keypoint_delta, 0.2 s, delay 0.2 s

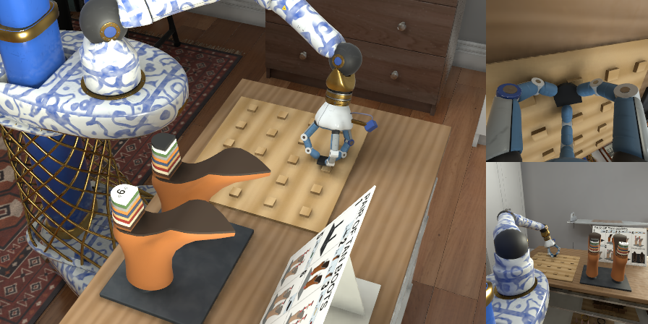R 181 1082 1222, -14 94 -33, -83 -29 -48, 35, tips 0 -25 132, 21 13 133, -23 13 132. Base. Camera 1100, -1 66 75, 100 2 0

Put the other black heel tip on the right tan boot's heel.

R500494499489496494513504508t500502499i496498498m505497497
